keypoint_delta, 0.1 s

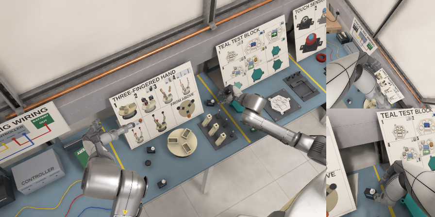R 219 1341 870, -66 75 7, 10 -1 100, 17, tips 15 28 134, 17 74 136, 7 47 81, -11 43 72. L -183 777 426, 43 38 82, 86 -44 -25, 104, tips 9 10 133, 25 -112 135, 7 -113 135, -11 -113 131. Camera 1407, -4 85 52, 100 5 0

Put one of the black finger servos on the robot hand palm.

R496504501499499494500500503t500499500i500500500m500500500r500500500 L500500500499500500499500500
